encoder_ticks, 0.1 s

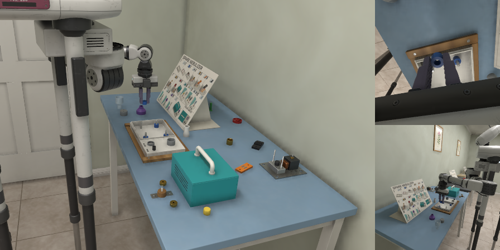R joints -110 92 86 138 86 91 72, 484 211 958, 0 0 -100, 98 -18 0, 20. Torso joints 677. Base. Camera -91 -1112 1490, 48 78 -41, 86 -50 7
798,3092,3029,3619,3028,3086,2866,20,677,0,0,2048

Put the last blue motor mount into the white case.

798,3092,3029,3618,3027,3086,2867,0,677,-12,-27,2056
